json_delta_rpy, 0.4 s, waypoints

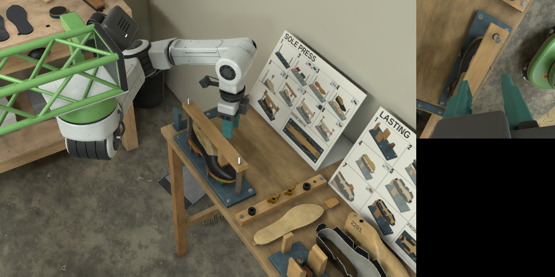R 723 2 258, 0 0 -100, -79 -61 0, 40. Base. Camera 112 -933 1302, 36 62 -70, 87 -50 0

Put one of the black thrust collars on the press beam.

{"arm": {"position": {"x": -3.9, "y": -104.4, "z": -53.4}, "rotation": {"roll": -0.3, "pitch": -0.2, "yaw": 25.6}}}
